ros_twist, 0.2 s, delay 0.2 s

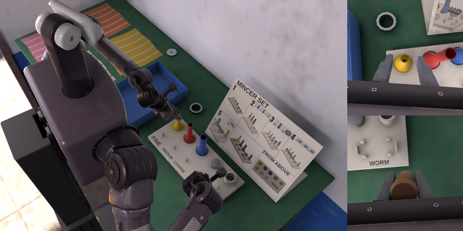R 315 -250 133, 34 4 -94, 11 -99 0, 32. L 422 131 124, 57 -5 -82, -10 -100 0, 42. Base. Camera -35 -602 1267, 31 51 -80, 85 -53 -1

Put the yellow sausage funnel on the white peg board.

right_twist: {linear: {x: -0.002, y: 0.001, z: 0.001}, angular: {x: 0.00, y: 0.00, z: 0.00}}
right_gripper: {position: 0.026}
left_twist: {linear: {x: 0.039, y: 0.028, z: 0.059}, angular: {x: 0.15, y: 0.29, z: -0.40}}
left_gripper: {position: 0.050}
cmd_vel: {linear: {x: 0.000, y: 0.000}, angular: {z: 0.00}}
